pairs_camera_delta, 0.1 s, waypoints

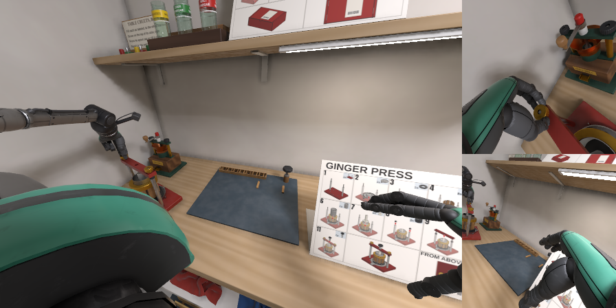R 257 142 245, -44 49 76, -15 -87 47, 96, tips 15 -12 123, 21 106 124, 4 106 125, -13 107 122, -28 104 102. L -466 6 672, 5 88 48, 62 35 -70, 20, tips 17 -31 123, 24 -65 125, 6 -66 125, -10 -42 56, -22 -42 51. Base. Head 46 26. Camera 527, -5 -87 -48

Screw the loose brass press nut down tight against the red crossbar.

R: position x=-1 y=+0 z=+0 rotation rx=-0.1 ry=+0.4 rz=+0.1 | L: position x=-1 y=+0 z=+0 rotation rx=+2.0 ry=+25.7 rz=+14.2 grip=-15 thumb thumb_x=-2 thumb_y=-24 thumb_z=-10 index index_x=-2 index_y=+13 index_z=-4 middle middle_x=+0 middle_y=+11 middle_z=-5 ring ring_x=+1 ring_y=+1 ring_z=+0 little little_x=+1 little_y=+1 little_z=+1 | base forward=+0 left=+0 turn_left=+0.0 | head pan=-1.1 tilt=-0.5
